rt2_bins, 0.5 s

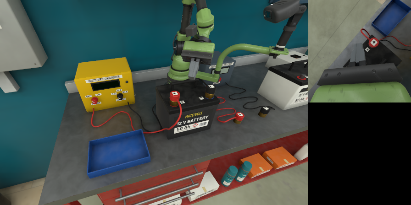R 280 135 1170, 68 7 -73, 9 -100 -2, 0. Camera 722 237 1405, -68 -38 -63, -48 88 -2

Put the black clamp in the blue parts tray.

0 87 156 121 125 142 153 66
